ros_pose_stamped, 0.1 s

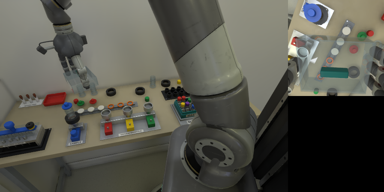R 568 -230 221, 1 0 -100, 77 -63 1, 118, tips 0 -74 176, 30 68 178, 0 68 178, -30 68 178. Base. Camera 155 247 554, 22 -75 -62, -97 -25 -4
pose: {position: {x: 0.5679, y: -0.2297, z: 0.2213}, orientation: {x: 0.904, y: 0.428, z: 0.004, w: 0.003}}
gripper: {position: 0.1181}
thumb: {thumb_x: 0.0000, thumb_y: -0.0737, thumb_z: 0.1757}
index: {index_x: 0.0303, index_y: 0.0676, index_z: 0.1781}
middle: {middle_x: 0.0000, middle_y: 0.0676, middle_z: 0.1780}
ring: {ring_x: -0.0303, ring_y: 0.0675, ring_z: 0.1781}
base: {forward: 0.0000, left: 0.0000, turn_left: 0.000}

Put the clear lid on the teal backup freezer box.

pose: {position: {x: 0.5084, y: -0.2489, z: 0.2218}, orientation: {x: 0.958, y: 0.286, z: 0.000, w: 0.001}}
gripper: {position: 0.1031}
thumb: {thumb_x: 0.0000, thumb_y: -0.0599, thumb_z: 0.1771}
index: {index_x: 0.0303, index_y: 0.0597, index_z: 0.1788}
middle: {middle_x: 0.0000, middle_y: 0.0604, middle_z: 0.1792}
ring: {ring_x: -0.0303, ring_y: 0.0590, ring_z: 0.1790}
base: {forward: 0.0001, left: 0.0000, turn_left: 0.000}
